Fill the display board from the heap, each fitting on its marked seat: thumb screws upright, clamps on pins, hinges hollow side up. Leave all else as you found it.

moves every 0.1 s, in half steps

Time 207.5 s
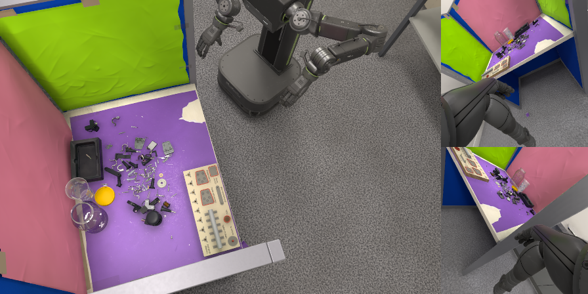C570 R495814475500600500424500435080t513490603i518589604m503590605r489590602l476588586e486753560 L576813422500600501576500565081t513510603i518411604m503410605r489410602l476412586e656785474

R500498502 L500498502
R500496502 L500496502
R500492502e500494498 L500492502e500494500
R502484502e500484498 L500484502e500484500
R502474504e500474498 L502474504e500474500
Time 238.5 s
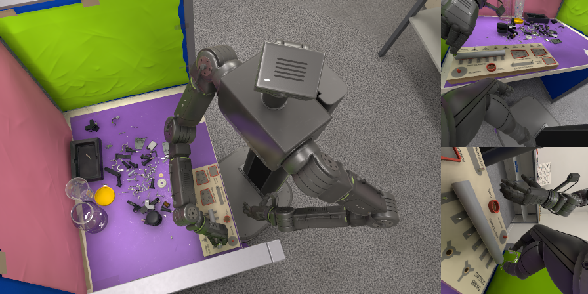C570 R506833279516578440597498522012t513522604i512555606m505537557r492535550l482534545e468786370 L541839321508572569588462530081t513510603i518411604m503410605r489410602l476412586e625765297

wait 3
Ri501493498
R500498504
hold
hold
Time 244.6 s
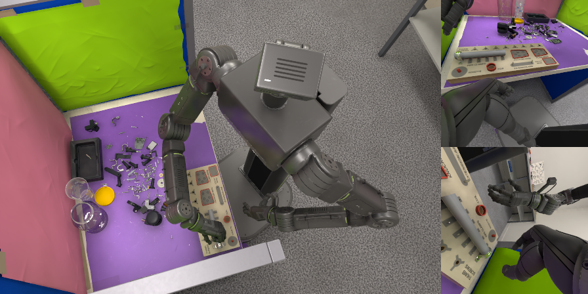C570 R500821280516580442598492516020t513517604i512562605m505536563r492534556l482533550e464784372 L541839321508572569588462530081t513510603i518411604m503410605r489410602l476412586e625765297

R403474487522568468500e520522533
R372476495527584459500e523524541
R342484512532596451500e528526550
R314494537537608442500e533528558
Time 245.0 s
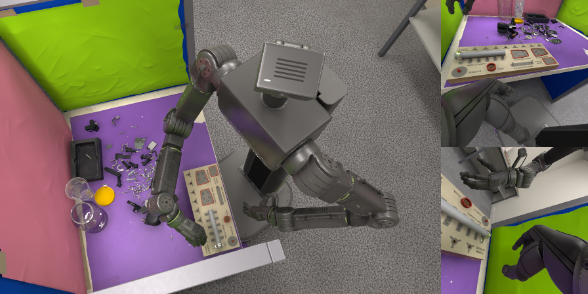C570 R481818279510585448592472471020t513517604i512562605m505536563r492534556l482533550e467788377 L541839321508572569588462530081t513510603i518411604m503410605r489410602l476412586e625765297

R293508568540620434500e538530567
R278524607541628426500e543530576
R271540646541634422500e547526582
R277552687540636420500e550522586
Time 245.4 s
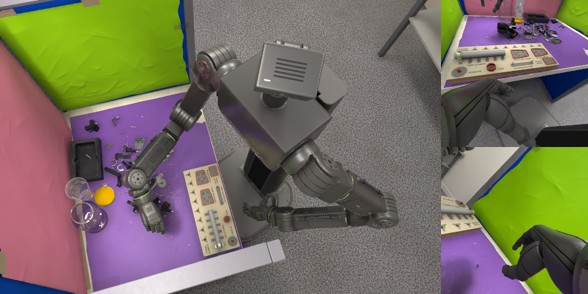C570 R448821294515591460538458418020t513517604i512562605m505536563r492534556l482533550e473792388 L541839321508572569588462530081t513510603i518411604m503410605r489410602l476412586e625765297

R290560725538638420500e552518587
R311564754531636423500e554514587
R339562773527632427500e554510585
R370556781522626434500e553504581
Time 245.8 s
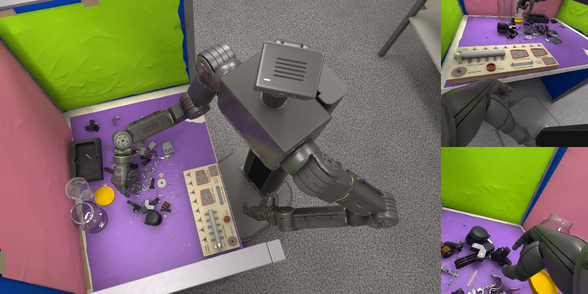C570 R419831332525588461459473413020t513517604i512562605m505536563r492534556l482533550e480794401 L541839321508572569588462530081t513510603i518411604m503410605r489410602l476412586e625765297

R399544774519616444500e552500575
R428532755516604454500e547496566
R449522724512588463500e540496555
R468514684509570471500e531496544
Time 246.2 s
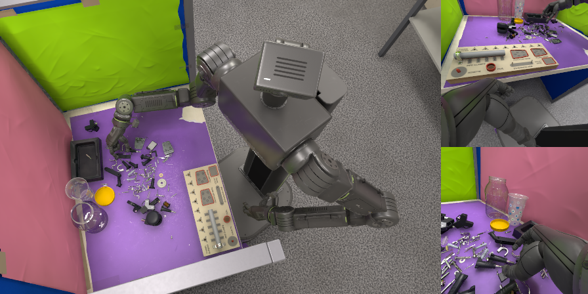C570 R407836370524585453416495447020t513517604i512562605m505536563r492534556l482533550e487794411 L541839321508572569588462530081t513510603i518411604m503410605r489410602l476412586e625764297

R482508635506552481500
R490504583503532488500
hold
hold
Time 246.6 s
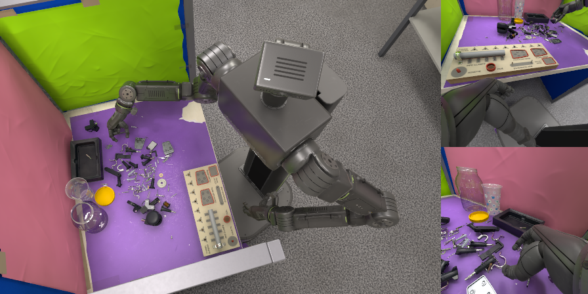C570 R405836383522584451407502462020t513517604i512562605m505536563r492534556l482533550e490794415 L541839321508572568588462530081t513510603i518411604m503410605r489410602l476412586e625765297

R501500506
hold
hold
R500500500
R501504494
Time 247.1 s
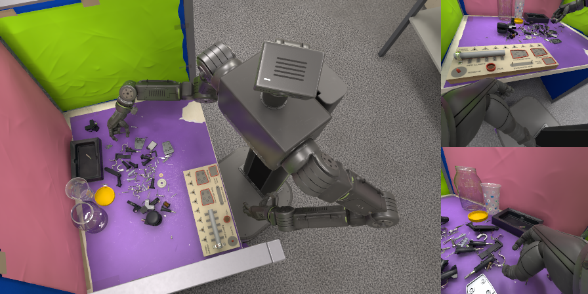C570 R405836383521584451407502463020t513517604i512562605m505536563r492534556l482533550e490794416 L541839321508572569588462530081t513510603i518411604m503410605r489410602l476412586e625765297

R506514481e505498507
R509526471502500502500e507498507
R514538465
R511542471
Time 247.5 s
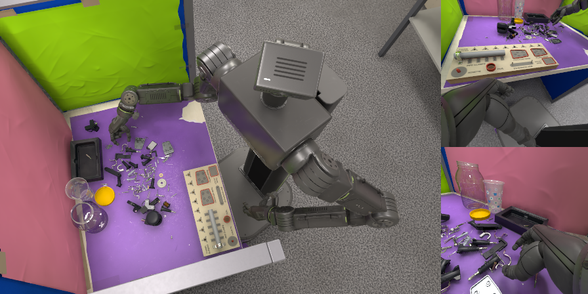C570 R407840379521585451407502463020t513517604i512562605m505536563r492534556l482533550e491794416 L541838321508572569588462530081t513510603i518411604m503410605r489410602l476412586e625765297

R508542481
R503534488
R502522496
hold
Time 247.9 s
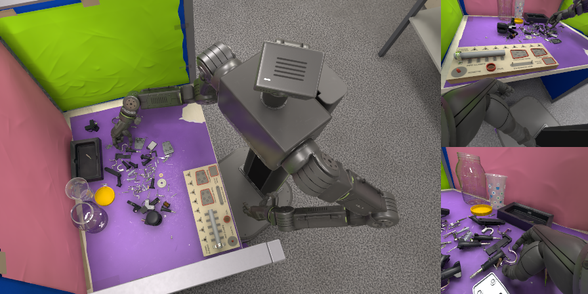C570 R407846377521585451407501463020t513517604i512562605m505536563r492534556l482533550e491794414 L541839321508572569588462530081t513510603i518411604m503410605r489410602l476412586e625765297

R500504500
hold
R500500500
hold
hold
Ri500499501
R500502498
hold
hold
R502502498
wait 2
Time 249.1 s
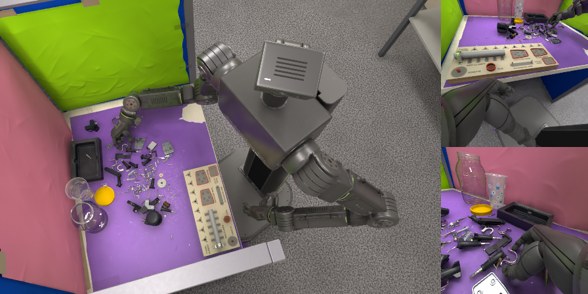C570 R407846377520585451407501463019t513517604i513561606m505536563r492534556l482533550e491794414 L541839321508572569588462530081t513510603i518411604m503410605r489410602l476412586e625765297

Rt500501500i500496499
Rt500507500i500493499
Rt500510500
R500500500t500504500i500495500
Rt500498500i500498500
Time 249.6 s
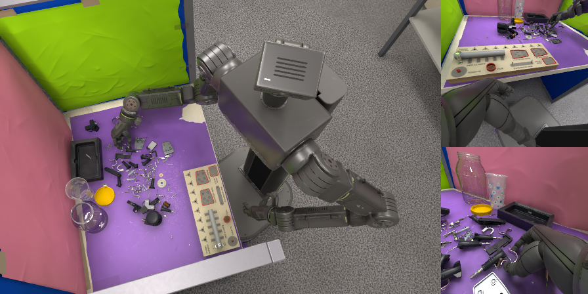C570 R407846377520585451407501463012t513522605i513557605m505536563r492534556l482533550e491794414 L541839321508572569588462530081t513510603i518411604m503410605r489410602l476412586e625765297

Rt500502499i501496499m500500499r500500499
Rt500505499i501495499m500500497r500500498l501500498
Rr500500497
Rt500504499m500500497
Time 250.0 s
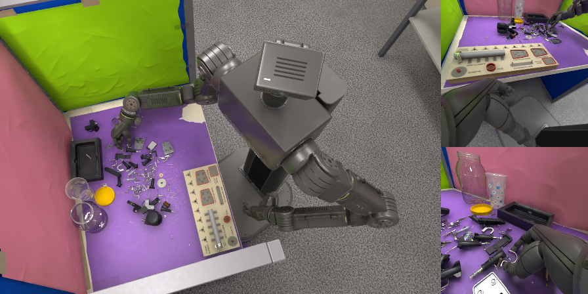C570 R407846377521585451407501463012t513522604i513556605m505536560r492534553l482533548e491794414 L541839321508572569588462530081t513510603i518411604m503410605r489410602l476412586e625765297

Rm500500498r500500498l500500498
Rm500500498r500501498
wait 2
R500496500
R500490500
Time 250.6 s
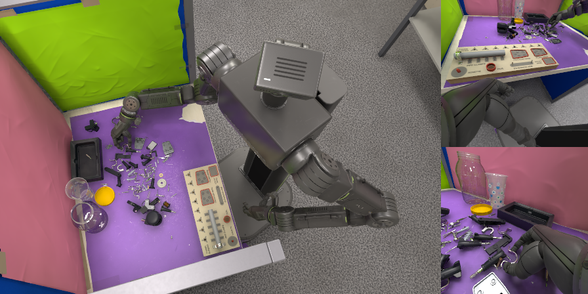C570 R407846377521585451407501463012t513522604i513556605m506536558r492534551l482533546e491794414 L541839321508572569588462530081t513510603i518411604m503410605r489410602l476412586e625765297

R502480500
R502470500
R502464500
R500462500
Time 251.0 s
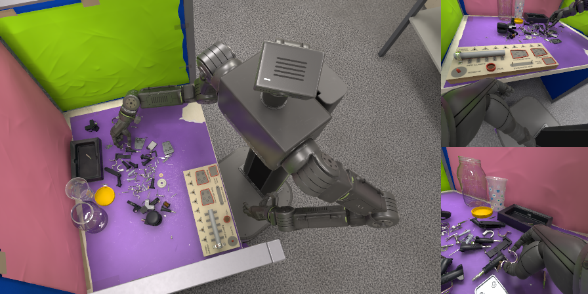C570 R407842377521585452407501463012t513522604i513556605m506536558r492535551l482533546e492794415 L541839321508572569588462530081t513510603i518411604m503410605r489410602l476412586e625765297

R500470500
hold
hold
hold
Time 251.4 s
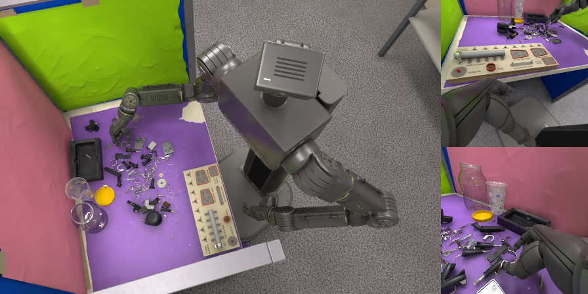C570 R407838377521585452407501463012t513522604i513556605m506536558r492535551l482533546e492794416 L541839321508572569588462530081t513510603i518411604m503410605r489410602l476412586e625765297

hold
R510492485499490508500
R520484466496478518500
R533474439493462529500e514496520
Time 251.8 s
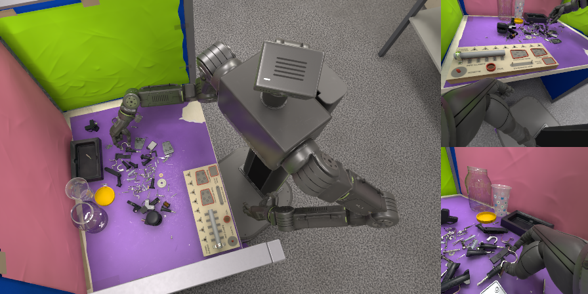C570 R409837375519586452410497457012t513522604i513556605m506536558r492535551l482533546e493794416 L541839321508572569588462530081t513510603i518411604m503410605r489410602l476412586e625765297

R546466419489450539500e516494522
R560462402488438547500
R569458389486432555500
R578458382485426559500
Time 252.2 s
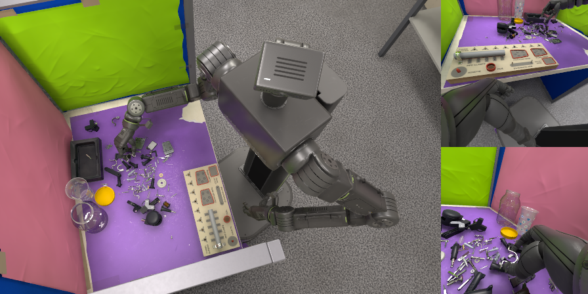C570 R417832360513587453431473432012t513522604i513556605m506536558r492535551l482533546e496793418 L541838321508572569588462530081t513510603i518411604m503410605r489410602l476412586e625765297

R585460379485426561500
R591464378485424561500t501504500l500501500e503502494
R595466380483426562500t501505500i500496499m500500499e494500499
R598470383483426562500r499500499
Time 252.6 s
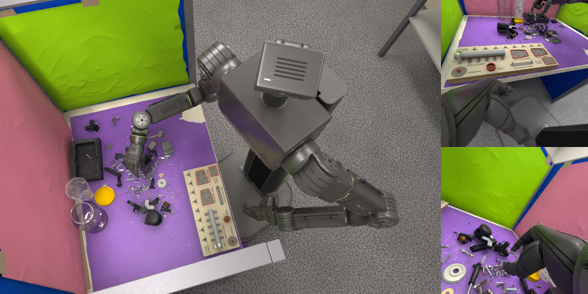C570 R431826341504586450474452416012t513522605i513556605m506536557r492535551l482534546e497793418 L541839321508572569588462530081t513510603i518411604m503410605r489410602l476412586e625765297

R600474385481426562500i500495499l500500499
R604478387481426560500t501505499
R608482388481428560500
R609486392481428560500
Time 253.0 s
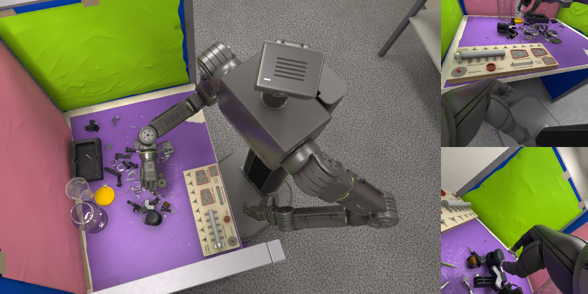C570 R446823323497581442523444420011t514522605i513556605m506536557r491534550l482534545e495794415 L541839321508572569588462530081t513510603i518411604m503410605r489410602l476412586e625765297

R611490394481428560500
R615494397479428560500e464506462
R616498401479428560500e461504457
R620502405477428560500
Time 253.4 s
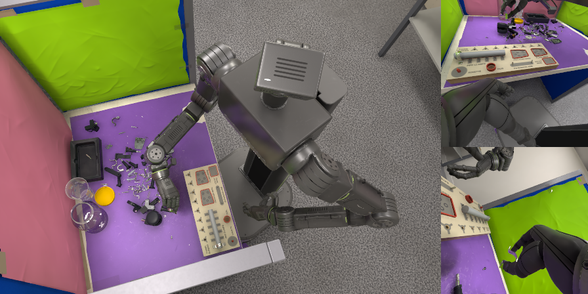C570 R463822307496574432567452443011t514522605i513556605m506536557r491534550l482534545e491795409 L541839321508572569588462530081t513510603i518411604m503410605r489410602l476412586e625765297

R621506410477428560500e456502444
R625512414475426557500e451498440
R626516420473424555500t499505499e443494435
R627524432474424553500e442490431
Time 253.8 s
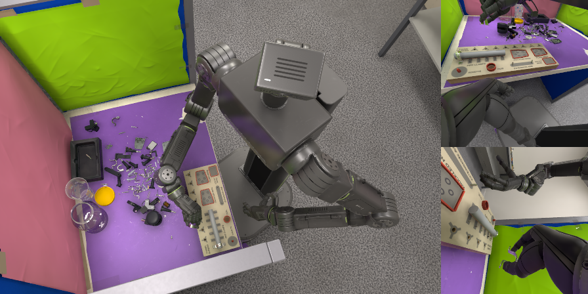C570 R483823293503564423594472480011t513522605i513556605m506536557r491534550l482534545e484795400 L541839321508572569588462530081t513510603i518411604m503410605r489410602l476412586e625765297

R621530446474424549500e440486428
R609536463475430541500e454486432
R591540477480440532500
R564544487486456520500
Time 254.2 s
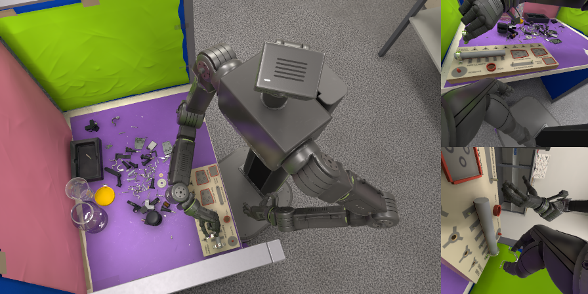C570 R500828286518556419598493517011t513522605i513556605m506536557r491534550l482534545e477794389 L541839321508572569588462530081t513510603i518411604m503410605r489410602l476412586e625765297

R539544495492474513500
R518534500495486505500
hold
hold
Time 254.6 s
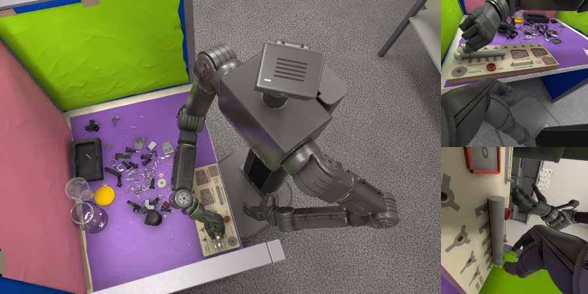C570 R503833286523554419597497525011t513522605i513556605m506536557r491534550l482534545e477793385 L541839321508572569588462530081t513510603i518411604m503410605r489410602l476412586e625765297

hold
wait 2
R500500502500500502500
R500504502498502504500
R500508502496502504500
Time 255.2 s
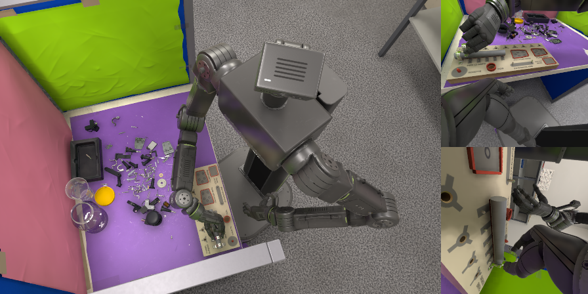C570 R503834286522554419597498525011t513522605i513556605m506536557r491534550l482534545e478793385 L541839321508572569588462530081t513510603i518411604m503410605r489410602l476412586e625765297

R500512502
R500512502
R500512502
R500512502
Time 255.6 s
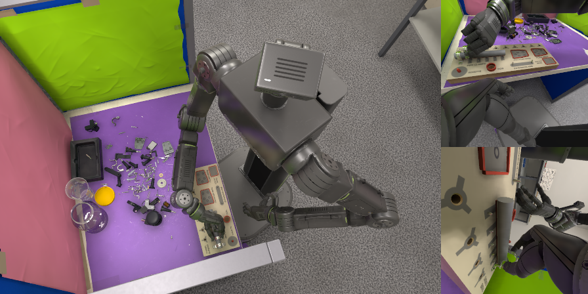C570 R503836286522553418597499525011t513522605i513556605m506536557r491534550l482534545e478794385 L541839321508572569588462530081t513510603i518411604m503410605r489410602l476412586e625765297

R500512502
R500512502
R500512502
R500514502
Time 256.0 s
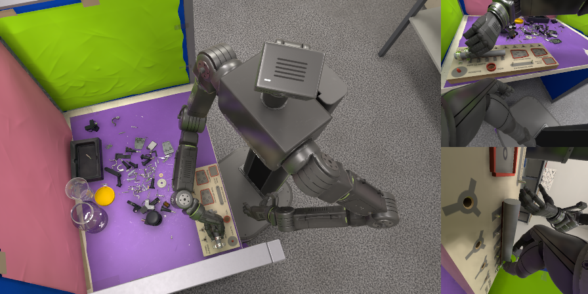C570 R503838286522553418597499525011t513522605i513556605m506536557r491534550l482534545e479794385 L541839321508572569588462530081t513510603i518411604m503410605r489410602l476412586e625765297

R500512502
R500510502
hold
hold
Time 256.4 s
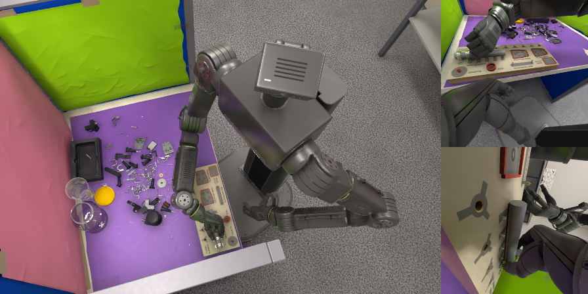C570 R503840286521553418597499525011t513522605i513556605m506536557r491534550l482534545e479794384 L541839321508572569588462530081t513510603i518411604m503410605r489410602l476412586e625765297

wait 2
Rt500502500i501498500
Rt501500500i500499500
Rt500499500i500501500
Rt500498500i500502500
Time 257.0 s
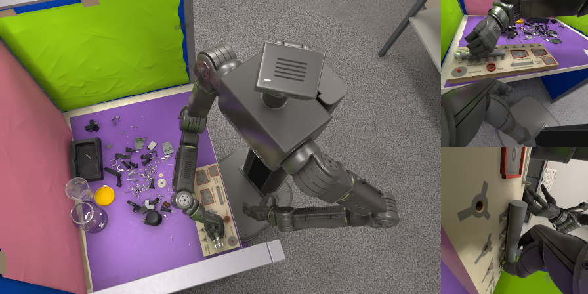C570 R503840286521553418597499525013t513521605i513556606m506536557r491534550l482534545e479794384 L541839321508572569588462530081t513510603i518411604m503410605r489410602l476412586e625765297

Rt500498500i500503500
Rt500497500i500503500
Rt500496500i500504500m500500502r500500502l500500501
Rt500497500m500500504
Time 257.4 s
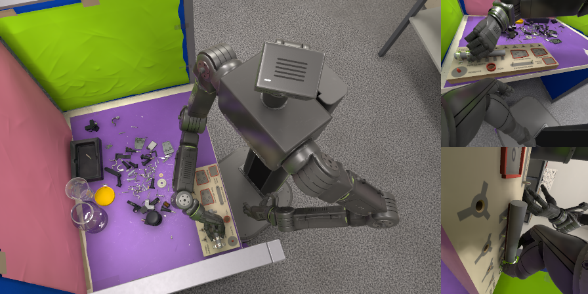C570 R503840286521553418597499525017t513518605i513560606m506536557r491534551l482534545e479794384 L541839321508572569588462530081t513510603i518411604m503410605r489410602l476412586e625765297

Rm500500504r500501503
Rm500500503r500500502l500500501
Rm500500502l500500501
Rr500500501
Rr500500502l501500501
Rl501500501
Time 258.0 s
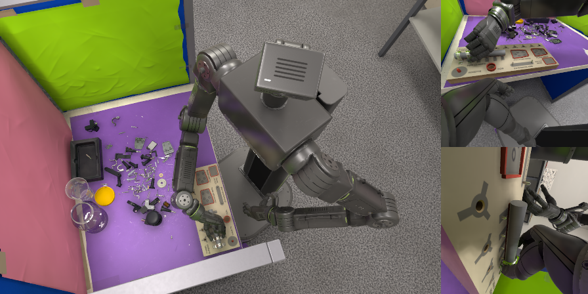C570 R503840286521553418597499525020t513517605i513562606m506536562r491535554l482534548e479794384 L541839321508572569588462530081t513510603i518411604m503410605r489410602l476412586e625765297

R499490506
R499472512r500499501l500500501
R496456516l500500501
R496446516
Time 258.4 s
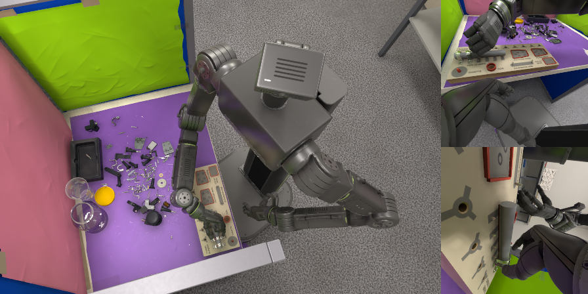C570 R503836287521553418597499524020t513517605i513562606m506536562r491534556l482534549e478794386 L541839321508572569588462530081t513510603i518411604m503410605r489410602l476412586e625765297

R497452512
R499468508
hold
hold
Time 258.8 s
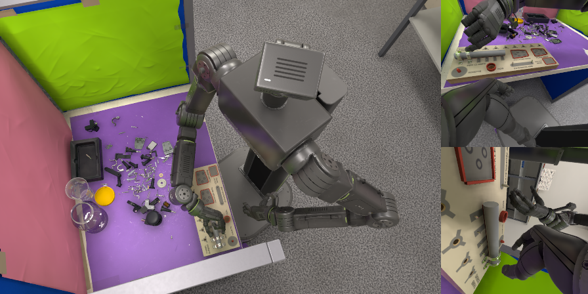C570 R502831288521553418597499525020t513517605i513562606m506536562r491534556l482534549e477793389 L541839321508572569588462530081t513510603i518411604m503410605r489410602l476412586e625765297

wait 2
R500498502
R492496499500504500500
R474494495500510498500e504502504
R447490492502522496500e507504507
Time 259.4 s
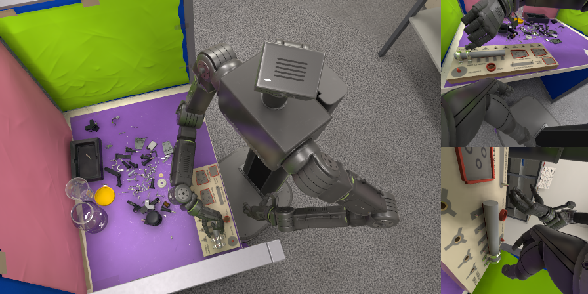C570 R501830288519553418598498522020t513517605i513562606m506536562r491534556l482534549e477793389 L541839321508572569588462530081t513510603i518411604m503410605r489410602l476412586e625765297

R411486489507536495500e513504512
R372482493509552493500e518506516
R332482506513566489500e522506521
R297488528516580486500e527508527
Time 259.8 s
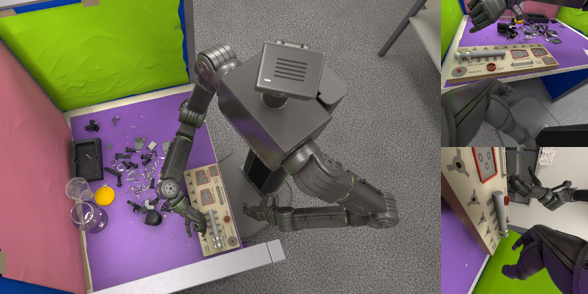C570 R480828287500557418600493495020t513516605i513562606m506536562r491534556l482534549e479794391 L541839321508572569588462530081t513510603i518411604m503410605r489410602l476412586e625765297

R267494563520594484500e530508532
R246504603522604480500e536508538
R238514652525614477500e539508543
R245524702525620475500e543506547
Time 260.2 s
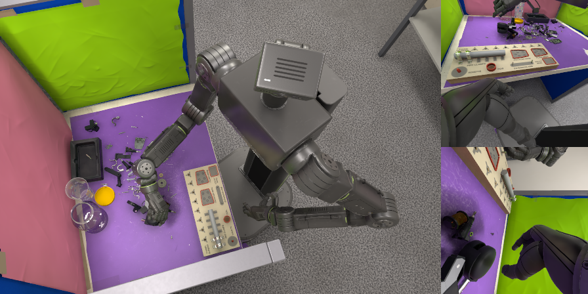C570 R441828302467568435582487444020t513516605i513562606m506536562r491534556l482534549e483795396 L541839321508572569588462530081t513510603i518411604m503410605r489410602l476412586e625765297

R263532748525624473500e546506550
R293534786525624473500e548504550
R330534812525622475500e551502548
R372530821525616477500e551498546
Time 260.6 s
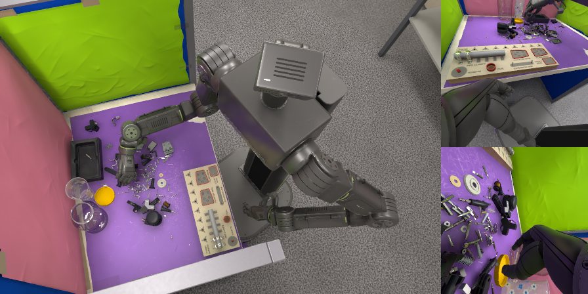C570 R409834345448581473530488406020t513516605i513562606m506536562r491534556l482534549e490796403 L541839321508572569588462530081t513510603i518411604m503410605r489410602l476412586e625765297

R412522816522608480500e547496542
R447514792520596484500e544496537
R476506755518582488500e539496531
R494502705515566490500e531496524
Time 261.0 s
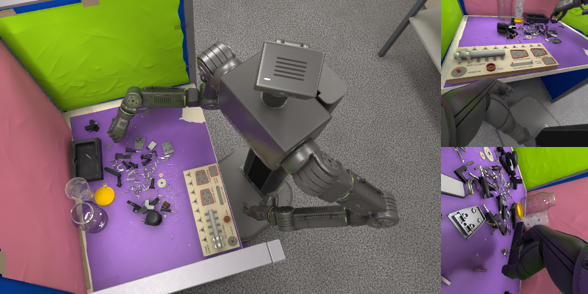C570 R400836389450587506481496402020t513516605i513562606m506536562r491534556l482534549e496795410 L541839321508572569588462530081t513510603i518411604m503410605r489410602l476412586e625765297

R503498649511550493500e524498517
R503498591e515498510
R503498547504516498500
hold
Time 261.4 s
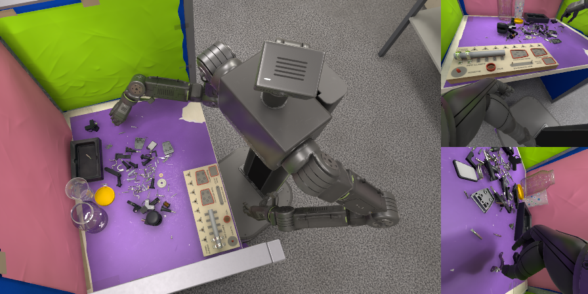C570 R401836404454587517465500406020t513516605i513562606m506536562r491534556l482534549e499795412 L541838321508572569588462530081t513510603i518411604m503410605r489410602l476412586e625765297

hold
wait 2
R500500500
R494506501
R479516506e483494524
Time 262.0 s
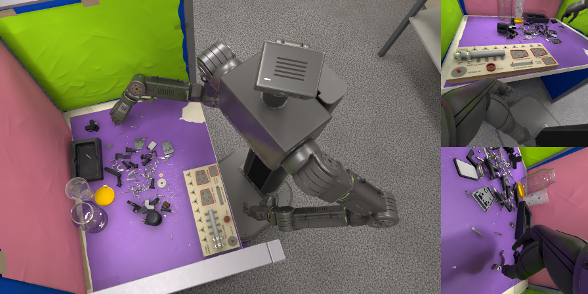C570 R400837405455587518464501407020t513516605i513562606m506536562r491534556l482534549e499795412 L541839321508572569588462530081t513510603i518411604m503410605r489410602l476412586e625765297

R469528508500498502500e471490539
R465540510e466486546
R471546511e469488537
R483544508e477492521
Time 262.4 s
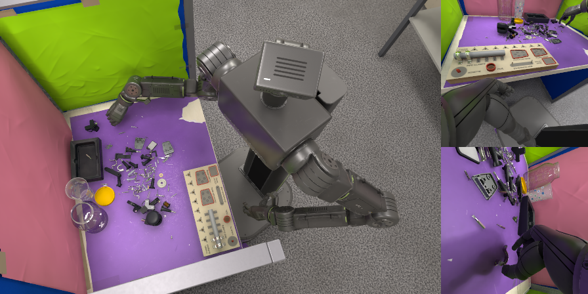C570 R395842407454587518465500406020t513516605i513562606m506536562r491534556l482534549e494793418 L541839321508572568588462530081t513510603i518411604m503410605r489410602l476412586e625765297

R494536503
hold
R500510500
hold
hold
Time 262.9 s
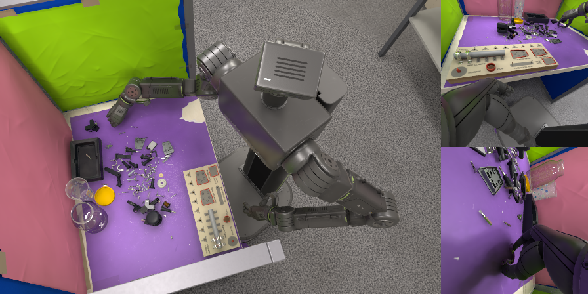C570 R395846407454587518465500406020t513516605i513562606m506536562r491534556l482534549e493793419 L541839321508572569588462530081t513510603i518411604m503410605r489410602l476412586e625765297

hold
Rt500504500i500496500l501499501
Rt500506500i500494500
R500500500
Rt500506500i500493500
Rt501505500i501493500
